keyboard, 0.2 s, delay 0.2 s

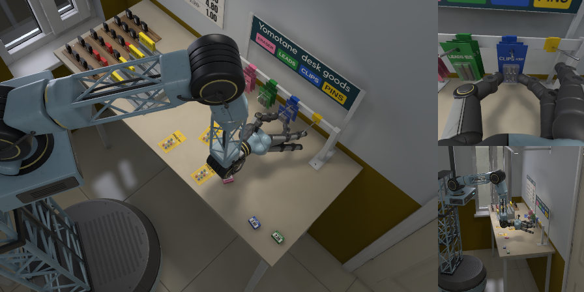R 257 1116 751, 72 15 67, 68 1 -73, 28, tips 0 -27 176, 30 96 176, 0 24 178, -30 108 170. Base. Camera 2087, 3 86 50, 100 -4 0

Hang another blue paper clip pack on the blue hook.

> d4 f1 w4 x15
